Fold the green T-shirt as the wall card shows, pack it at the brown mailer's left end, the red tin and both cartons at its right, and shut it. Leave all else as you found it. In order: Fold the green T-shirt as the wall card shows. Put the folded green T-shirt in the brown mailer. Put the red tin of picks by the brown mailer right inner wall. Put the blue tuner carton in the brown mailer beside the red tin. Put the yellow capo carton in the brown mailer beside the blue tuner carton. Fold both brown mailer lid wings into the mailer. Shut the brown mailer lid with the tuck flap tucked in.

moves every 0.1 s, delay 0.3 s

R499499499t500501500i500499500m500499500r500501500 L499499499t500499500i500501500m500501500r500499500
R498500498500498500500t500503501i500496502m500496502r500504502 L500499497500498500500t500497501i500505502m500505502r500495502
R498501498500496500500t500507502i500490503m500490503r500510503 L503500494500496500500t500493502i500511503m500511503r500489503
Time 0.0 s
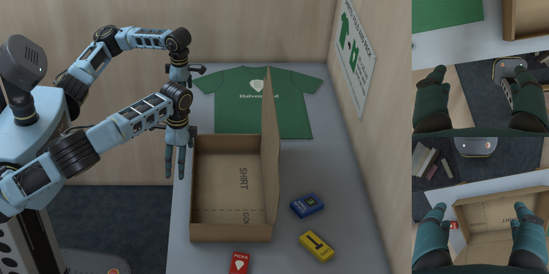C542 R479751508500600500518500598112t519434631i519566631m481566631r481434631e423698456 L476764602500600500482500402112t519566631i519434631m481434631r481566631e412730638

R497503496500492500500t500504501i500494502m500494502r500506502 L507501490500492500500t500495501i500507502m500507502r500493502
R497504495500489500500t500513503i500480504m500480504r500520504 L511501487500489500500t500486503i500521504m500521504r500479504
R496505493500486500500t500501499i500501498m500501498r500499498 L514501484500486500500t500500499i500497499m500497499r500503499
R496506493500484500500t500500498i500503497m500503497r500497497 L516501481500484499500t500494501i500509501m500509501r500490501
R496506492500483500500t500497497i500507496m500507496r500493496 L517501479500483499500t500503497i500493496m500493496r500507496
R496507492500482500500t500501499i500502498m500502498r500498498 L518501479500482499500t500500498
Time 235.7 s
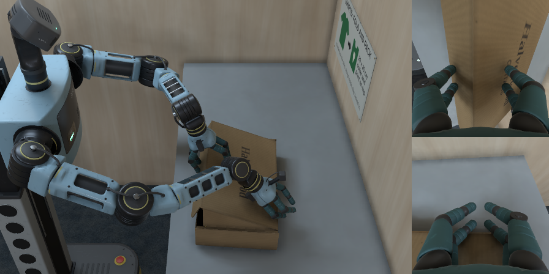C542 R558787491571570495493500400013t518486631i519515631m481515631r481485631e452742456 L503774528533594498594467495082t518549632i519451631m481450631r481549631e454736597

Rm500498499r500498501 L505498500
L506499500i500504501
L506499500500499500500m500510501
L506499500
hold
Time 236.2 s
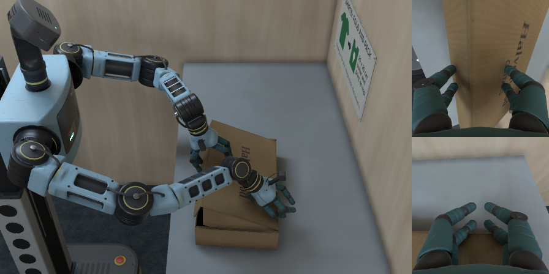C542 R558787491571570495493500400013t518486631i519515631m481515631r481485631e452742456 L505774528533594498594467495082t518549632i519451631m481450631r481549631e454735597

L504500500m500511501
hold
L502500500
Rr500498500 Li500503500m500511500
hold
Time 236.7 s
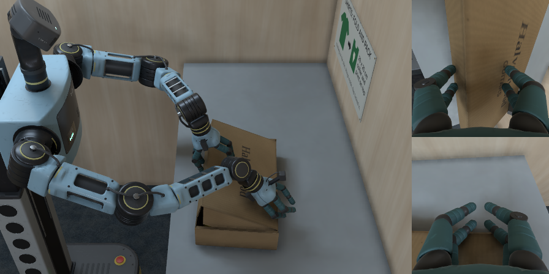C542 R558787491571570495493500400013t518486631i519515631m481515631r481485631e452742456 L506774528532595499595468495082t518549632i519451631m481450631r481549631e454735596

Rm500498500
hold
L502500500500500500500
L502501500
L502502500500500501500
L502502500i500502500m500510501
L503503500499499501500
L503503500499499501500
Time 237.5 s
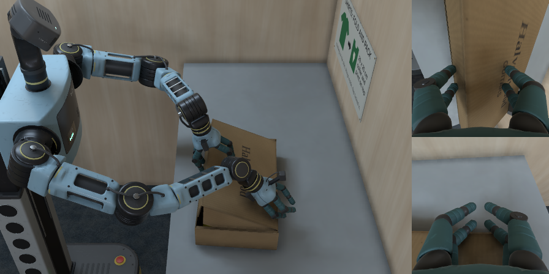C542 R558787491571570495493500400013t518486631i519515631m481515631r481485631e452742456 L507774528531595499595468495082t518549632i519451631m481451631r481549631e454734595

L503504500
L503504500500499501500i500501501
L503504500500499501500m500510502
L503503500500499501500
L503503500500500501500
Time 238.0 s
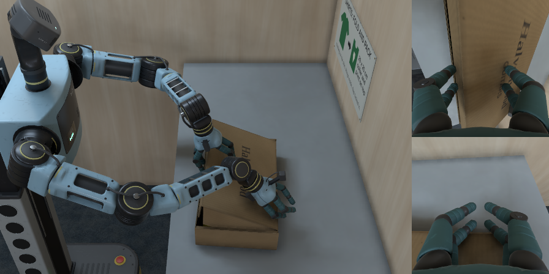C542 R558787491571570495493500400013t518486631i519515631m481515631r481485631e452742456 L507775527529596498596471495082t518549632i519452631m481451631r481549631e455735595

L503503500500500501500
Rm500498499r500497501 L503503500
L503503500500499500500i500502500
hold
Rm500498499 Lm500512501
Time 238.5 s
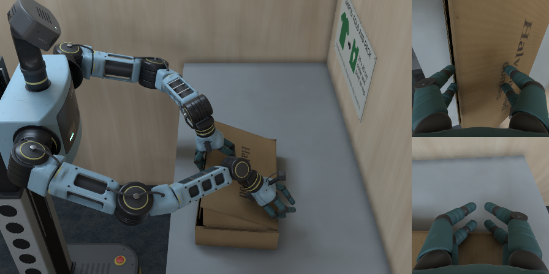C542 R558787491571570495493500400013t518486631i519515631m481515631r481485631e452742456 L508776527526597499596474495083t518549632i519450631m481450631r481549631e455734593

hold
Lt500498500i500505501m500508501r500496501
Lt500494500i500510500m500511500r500489500
Lt500490500i500516500m500516500r500484500
Lt500494500i500512500m500512500r500490500
Rm500498500 L500503500t500498500i500507500m500507500r500495500
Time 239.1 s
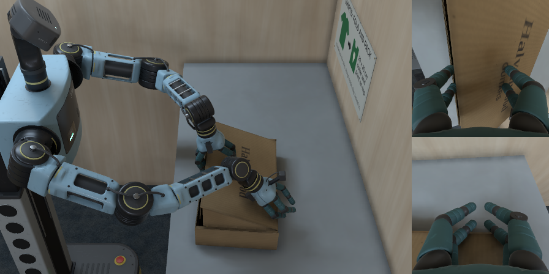C542 R558787491571570495493500400013t518486631i519515631m481515631r481485631e452742456 L508776527525597499597475495082t518549631i519451631m481450631r481548632e455735593

L499504500t500501500i500502500m500503500r500498500
L498506500i500500501m500501500r500499500
Rr500498500 L498507500500500500500t500502500i500499500m500500501r500501500
L499508500500500499500m500501501r500501500
L499508500t500502500i500501500m500502501r500501500
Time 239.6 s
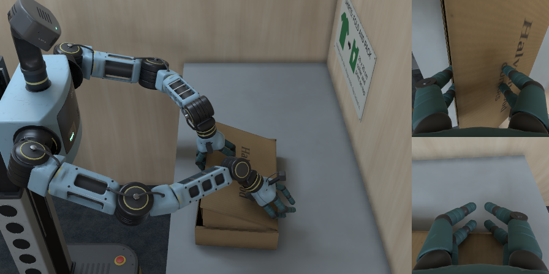C542 R558787491571570496493500400013t518486631i519515631m481515631r481485631e452742456 L508777527527596499596473496076t518546631i519454631m481453631r481545631e455735593

L499507500499500498500i500502500m500503500r500501500
Rm500498500 L499507500499500498500i500502500m500503500
L499507500499500497500t500501500r500501500
L499507500i500502500m500502500
Rr500497501 L498506501t500499500i500501500m500501500r500499500
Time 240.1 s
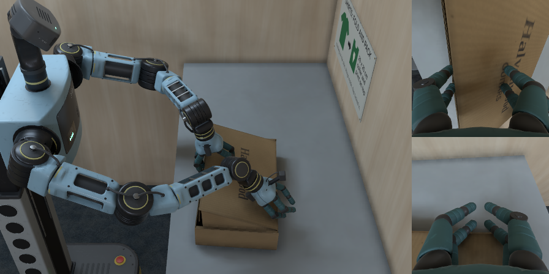C542 R558787491571570495493500400013t518486631i519515631m481515631r481485631e452742456 L507779527529596499596471495084t518549631i519449631m481447631r481547631e454736594

L497504501500499501500t500502500i500499500m500499500r500502500
Rm500498499 L497503500500499502500t500504500i500497501m500497501r500504500
L496502500501499503500t500501500i500500501m500500501r500502500
L496502501500500503500t500503500i500498500m500498500r500503500
L496502501500500503500t500508500i500495500m500495500r500511500
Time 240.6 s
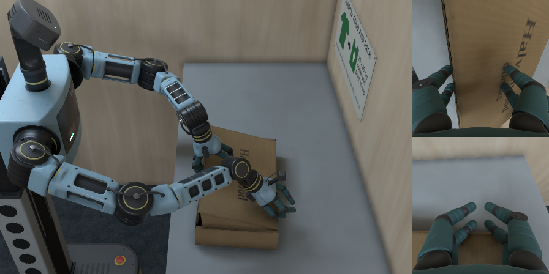C542 R558787491571570495493500400013t518486631i519515631m481515631r481485631e452742456 L507781528531595498595469495087t518550631i519446630m481445630r481548631e454738596

L496503501500500503500t500509500i500495500m500497500r500511500
L496503501500500503500t500509500i500494500m500496500r500513500
L496503501500500503500t500506500i500497500r500509500
Rm500499500 L496503501
L497504501500500502500r500499500
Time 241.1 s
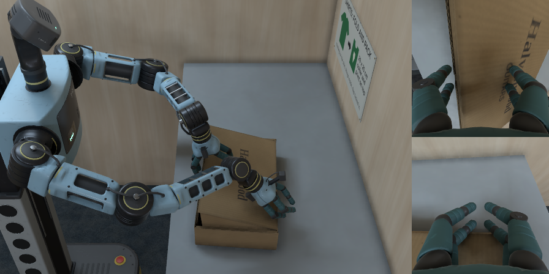C542 R558787491571570496493500400013t518486631i519515631m481514631r481485631e452742456 L505782528528596499596472496101t518559631i519442631m481441631r481558631e454738595

L498505501t500499501i500502501m500502501r500497501
L498507501500500502500t500491503i500510503m500510503r500488504
Rm500499500 L498508501t500484504i500519504m500519504r500478506
L498508501t500479504i500527503m500527503r500470506
L498508500t500484503m500522501r500475504
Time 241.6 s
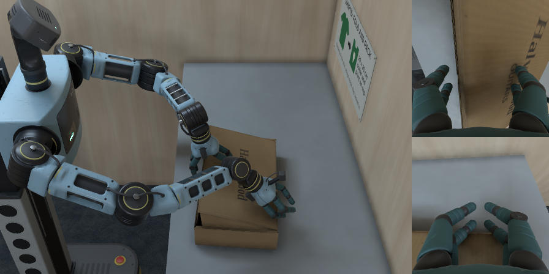C542 R558787491571570496493500400013t518486631i519515631m481515631r481485631e452742456 L504782528526597499596474496111t518567630i519439631m481439631r481567630e453738595

L498508500t500494501i500510500m500511500r500488501
Rm500500499r500499500 L499510500t500502499i500499499m500500499r500498499
Rm500500499 L500511500i500497499m500499499r500499499
L500512500t500502499i500496499m500498499r500499500
Rm500501500 L500510500i500498499r500499500
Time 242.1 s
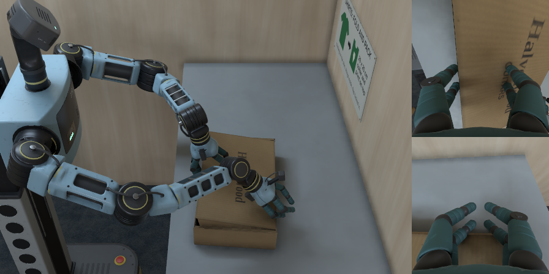C542 R557787491571570496493500400013t518486631i519515631m481514631r481484631e452742456 L503784528525597499597475496082t518553634i519454634m481454634r481553634e453739596

Rm500501501 L499508500i500498499m500500499
L499507500t500501499i500497499m500499499r500501499
L499507500m500498499
Rr500499501 L500506501t500504499i500492499m500491500r500503499
L500505501i500492499r500503499
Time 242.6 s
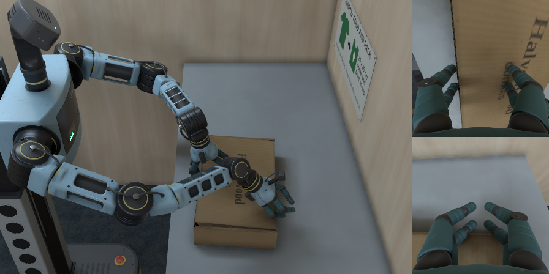C542 R557787491571570496494500400013t518486631i519515631m481514630r481485631e452742456 L503787528525597499597475496089t518555632i519451633m481450632r481555633e453740596

Lr500504500
Lt500502500i500496500m500496500
Lr500503500
hold
Li500499500
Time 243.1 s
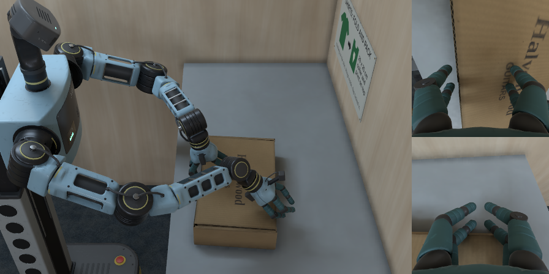C542 R557787491571570496493500400013t518486631i519515631m481515631r481485631e452742456 L503789528525597498597475496101t518559631i519442631m481441632r481558632e452741596

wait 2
L500503500
L500504500
hold
L501504500
L500504500
R499502500r500499500
L500504500
L500504500
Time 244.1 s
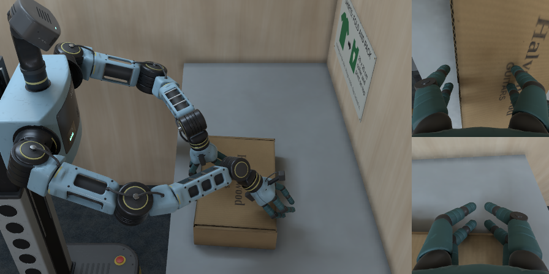C542 R557787491571570496494500400013t518486631i519515631m481515631r481485631e452742456 L503789528526597498597474496104t518560631i519440632m481440632r481559632e452741596

Rr500499500
L500504500
hold
hold
L500503501
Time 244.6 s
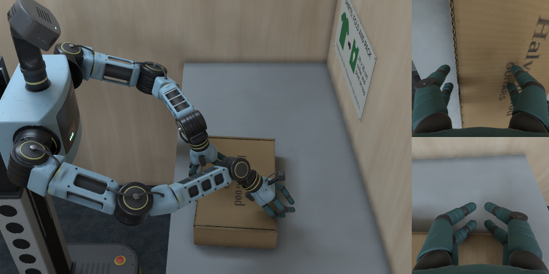C542 R557787491571570496494500400013t518486631i519515631m481515631r481485631e452742456 L503790528526597499597474496104t518560631i519440632m481440632r481560632e452741596

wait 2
R498502501
R497502503500499500500 L498503501
R496502504 L496503502501498502500
R495502506500498500500r500499500 L494502502
R494502508500497500500 L493502503500497502500
R493502509r500498501 L492502503500497501500
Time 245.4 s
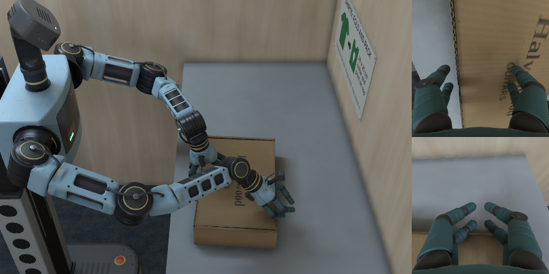C542 R557787492571570496494501400013t518486631i519515631m481515631r481486631e452742456 L502791528526597499597474496105t518562631i519440632m481440632r481561631e452742596

R493502509499497500500 L492502503500497501500i500501500m500501500
R493501508499497500500m500499499r500496501 L492502503500497501500r500497501
R494501508 L492502503t500497501
R494502508500497500500r500495501 L492502503500498502500
R494502509500497499500 L492502503500497502500t500498501r500498501
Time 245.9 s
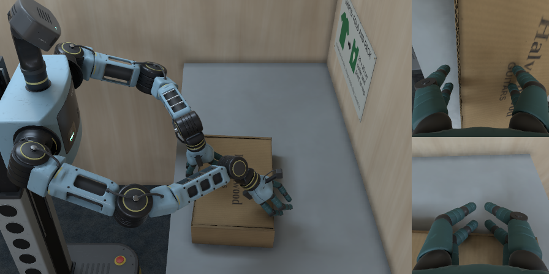C542 R556787494571571498497500400013t518486631i519515631m481515631r481488630e451742455 L500791529526597500597474499105t518562631i519441632m481440632r481561631e452742597

R494501508500497499500r500494502 L492502502i500499500
R495501507 L493502502500497501500m500499500
R496501506499498500500r500494502 L494502502t500497501i500501500m500501500r500497501
Rm500501501r500494502 Lt500495501i500504501m500504501r500494501
R497501503 Lt500493502i500507502m500507502r500491502
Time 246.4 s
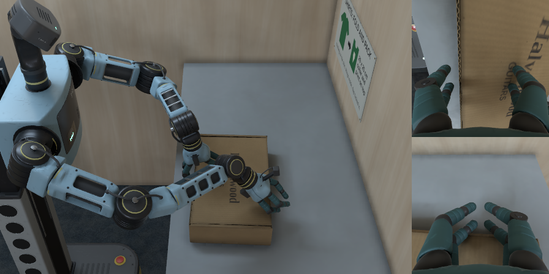C542 R554788497571570501501501400013t518486631i519515631m481514630r481487631e451743454 L497791529526597500597474503106t518563631i519441632m481441632r481562631e451743599

hold
R498501502 Lt500495501i500502500m500502500r500494501
Lt500497500i500498499m500498499r500496501
Lt500498500i500496499m500496499r500497501
Li500496499m500496499r500498501
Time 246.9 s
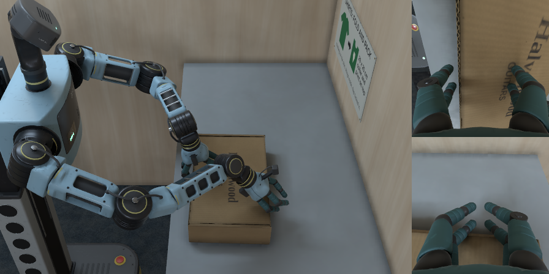C542 R553788498571571502502500400013t518486631i519515631m481515631r481484632e451743454 L496791530526597501596474504098t518561631i519446633m481446633r481560631e451743599

Rr500497500 Lt500499501i500496499m500496499r500499501
R499500501 L499500501
R499498501t500497501i500503501m500502500r500494500 L499498501
R500495501t500496500i500504500m500503499r500492500 L499496501t500499501i500498500m500498500r500499501
R500493501t500497500i500503500m500502500r500493500 L499494501t500501500i500497500m500497500r500501500
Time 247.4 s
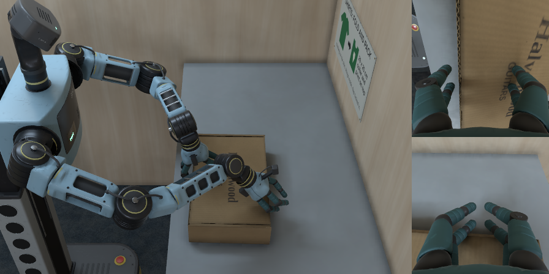C542 R553788498571571502502500400013t518486631i519515631m481515631r481484632e451743454 L496791530526597501597474504103t518562631i519442632m481442632r481561631e451743599

R499487500t500494500i500507500m500506500r500489500 L498489501t500504500i500494500m500494500r500505500
R499481498t500497500i500503500m500503500r500498500 L498483502t500505499i500494499m500494499
R498475496t500492500i500508500m500509500r500496500 L497477503
R497471493t500497500i500503500m500503500r500502500 L496473505
R495469492t500491500i500509500m500509500r500494500 L496472506i500499500m500499500
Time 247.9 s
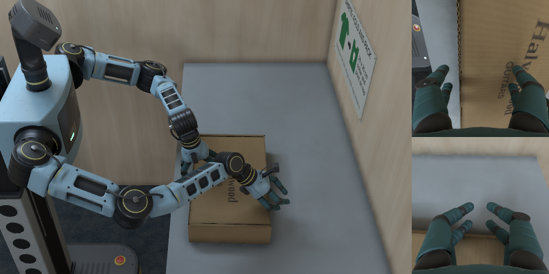C542 R554785498571570502502500400023t518480631i519520631m481519631r481475631e451742454 L496788530525597501597475504110t518564631i519437632m481437632r481563632e451743599

R494470490t500498500i500503500m500503500r500499500 L495473507
R493474489t500491500i500509500m500509500r500492500 L495476509
R493478489t500498500i500502500m500503500r500498500 L495480509
R492482489t500492500i500509500m500509500r500492500 L495483509
R491485489t500498500i500503500m500502500r500498500 L494484509
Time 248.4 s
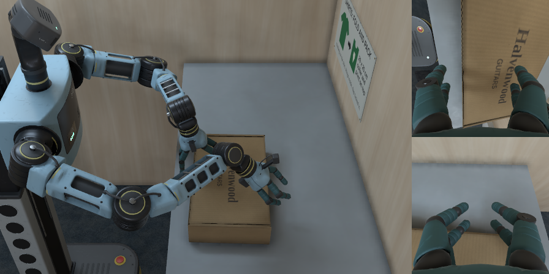C542 R552773495571570502502500400039t518472631i519527631m481527631r481472631e451738450 L494777532525597501597475504112t518566631i519434631m481434631r481566631e452739601

R489486489t500492500i500509500m500508500r500492500 L494485510
R488486488t500498500i500502500m500502500r500497500 L493485510e500488510
R486486488t500492500i500508500m500508500r500492500 L493486511e500486511
R485487487t500498500i500502500m500503500r500497500 L493486511
R483488487t500493500i500508500m500508500r500492500 L492487512e499488511
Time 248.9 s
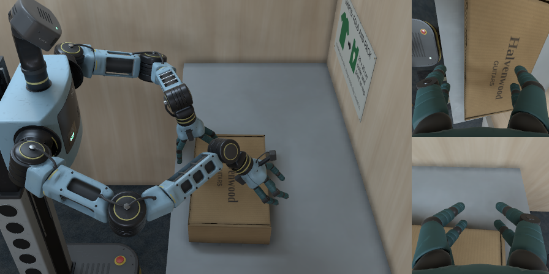C542 R548766490571570502502500400056t518464631i519536631m481536631r481465632e449736442 L492770537525597501597475504112t518566631i519434631m481434631r481566631e452735606

R482488486t500498500i500503500m500503500r500497500 L492487512e499485511
R480488486t500493500i500508500m500508500r500492500 L492487512e498485513
R479488486t500498500i500503500m500503500r500497500 L492487513
R477489485t500493500i500507500m500508500r500492500 L491488514e496489513
R476490485t500497500i500503500m500503500r500497500 L491488514e496485513
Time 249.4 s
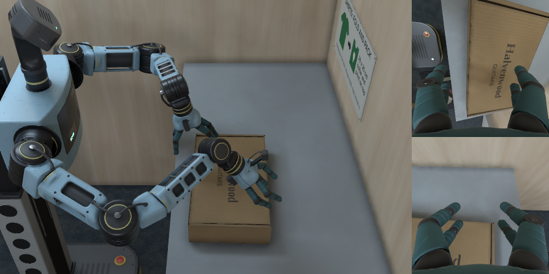C542 R542761485571570502503500400067t518458631i519542631m481542631r481458632e446735436 L490765541525597501597475504112t518566631i519434631m481434631r481566631e452730610

R475491485t500493500i500507500m500507500r500493500 L490490515e495485514
R474491484t500497500i500504500m500503500r500497500 L490490515
R473492484t500493500i500507500m500507500r500493500 L490491516
R471492483t500497500i500504500m500504500r500496500 L490491516
R470493483t500494500i500507500m500507500r500493500 L489492516
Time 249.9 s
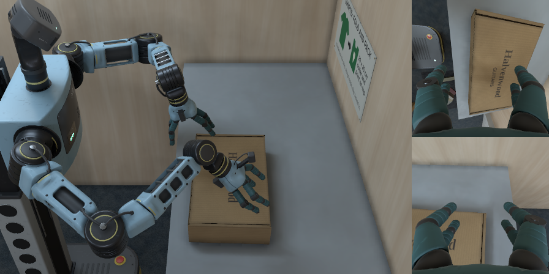C542 R532757478571570502502500400084t518450631i519550631m481550632r481450632e439734425 L486760547525597501597475504112t518566631i519434631m481434631r481566631e450724618

R468493482i500504499m500504499r500496499 L489492516
R467494482t500494499i500507499m500507499r500493499 L488493517
R466495481t500497500i500504500m500504500r500496500 L488494518
R465496480t500494500i500506500m500506500r500494500 L488495519
R464496480t500498500i500502500m500502500r500498500 L488495519
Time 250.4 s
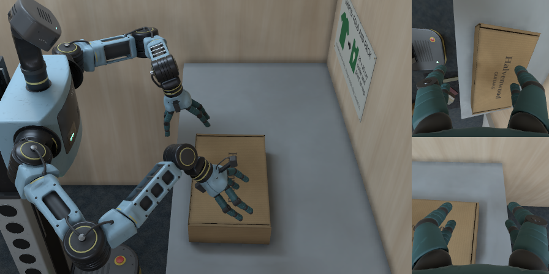C542 R519754471571570502502500400098t518443631i519557631m481557631r481443631e429732415 L482756554525597501597475504112t518566631i519434631m481434631r481566631e446723624

R464497481t500495500i500505500m500505500r500495500 L488496519
R465498482t500498500i500503500m500503500r500497500 L488497518
R470499484t500496500i500504500m500505500r500495500 L490498515
R475500487 L492499513
R483499492t500498500i500502500 L494500509
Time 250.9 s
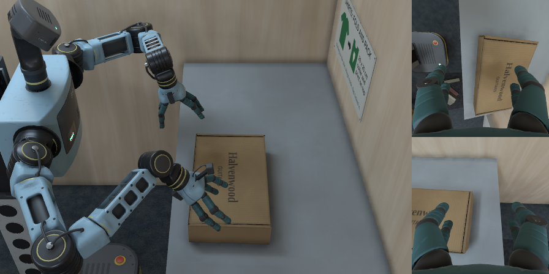C542 R506752463571570502502500400109t518437631i519563631m481563631r481437631e417728408 L478755561525597501597475504112t518566631i519434631m481434631r481566631e442722630

R491500496 L497500505
hold
R499500500
hold
hold
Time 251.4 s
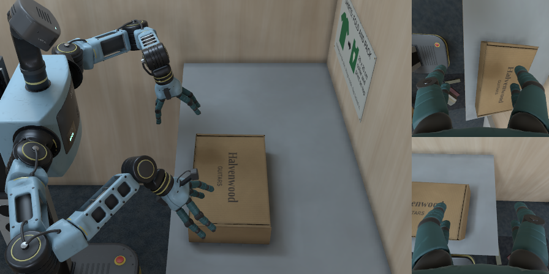C542 R498752459571570502502500400112t518434631i519566631m481567631r481433631e407723403 L476754565525597501597475504112t518566631i519434631m481434631r481566631e438722634

hold
hold
hold
hold
hold
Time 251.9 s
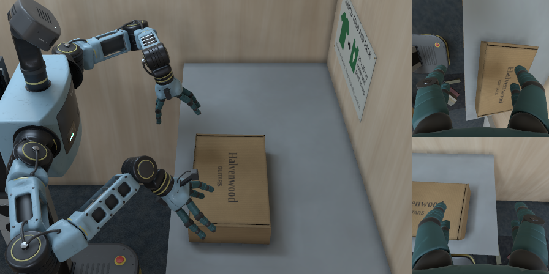C542 R498752459571570502502500400112t518434631i519566631m481567631r481433631e407723403 L476754565525597501597475504112t518566631i519434631m481434631r481566631e438722634

hold
hold
hold
hold
hold
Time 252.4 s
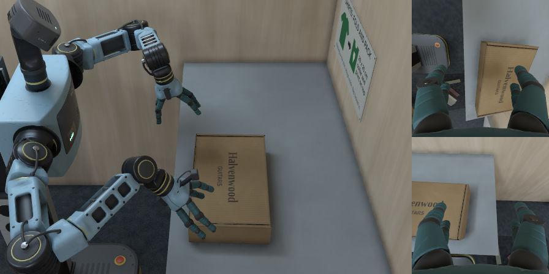C542 R498752459571570502502500400112t518434631i519566631m481567631r481433631e407723403 L476754565525597501597475504112t518566631i519434631m481434631r481566631e438722634

done
